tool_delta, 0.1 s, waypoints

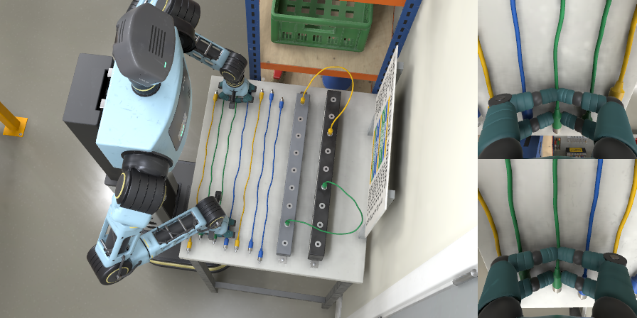R -150 1859 423, 0 100 0, 99 0 -15, 0, tips 19 -4 106, 19 6 107, -19 11 107, -19 -11 106. L -87 1859 872, 0 100 0, -99 0 14, 0, tips 19 4 106, 19 -5 106, -19 -11 106, -19 11 106. Base. Camera 1849, -4 94 33, 100 4 0

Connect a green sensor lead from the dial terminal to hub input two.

R503500480500500499500t500512489i500481481m500480482r500519483 L503500480500501501500t500488490i500518482m500520482r500481482 B501500500
